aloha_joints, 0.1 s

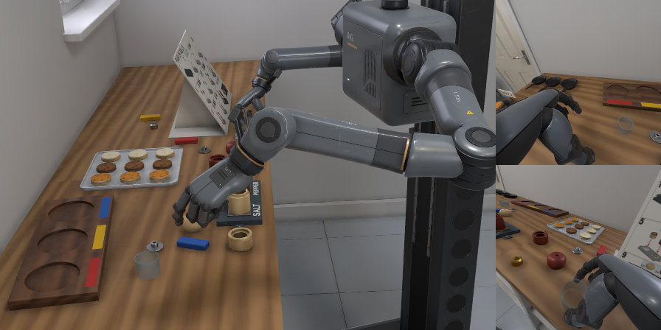R joints -48 42 35 122 88 -61 -11, 292 -469 883, -3 42 -91, 100 -4 -5, 32, tips 16 12 123, 26 76 125, 6 44 68, -13 40 60. L joints 12 71 -10 116 56 -61 69, 598 337 1045, 15 -43 -89, -91 -41 5, 44, tips 17 -5 123, 27 -88 125, 6 -44 75, -13 -40 67. Torso joints 694. Base. Camera 751 1387 1610, -21 -89 -41, -97 25 -6
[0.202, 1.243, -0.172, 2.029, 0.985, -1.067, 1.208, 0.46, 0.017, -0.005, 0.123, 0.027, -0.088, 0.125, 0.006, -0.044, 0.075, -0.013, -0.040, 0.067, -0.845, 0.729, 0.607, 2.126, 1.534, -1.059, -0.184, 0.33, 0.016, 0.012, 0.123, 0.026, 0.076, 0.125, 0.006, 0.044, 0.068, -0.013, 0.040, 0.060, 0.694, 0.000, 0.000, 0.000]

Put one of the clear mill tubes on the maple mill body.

[0.202, 1.243, -0.172, 2.029, 0.985, -1.067, 1.208, 0.46, 0.017, -0.005, 0.123, 0.028, -0.088, 0.125, 0.006, -0.044, 0.075, -0.013, -0.040, 0.067, -0.845, 0.730, 0.608, 2.127, 1.534, -1.060, -0.183, 0.18, 0.018, 0.025, 0.122, 0.025, 0.064, 0.123, 0.006, 0.044, 0.065, -0.013, 0.041, 0.058, 0.694, 0.000, 0.000, 0.000]
